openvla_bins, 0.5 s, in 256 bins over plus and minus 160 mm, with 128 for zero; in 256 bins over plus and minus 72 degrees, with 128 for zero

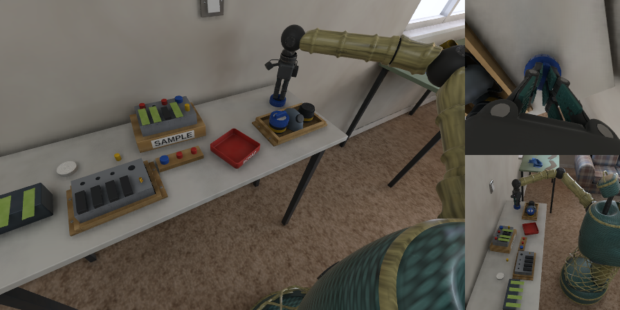R 208 -270 980, -6 68 73, 25 -70 67, 11. Base. Camera 568, 5 -68 -73

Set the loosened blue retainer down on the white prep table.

129 128 128 128 128 128 72 128 128 128
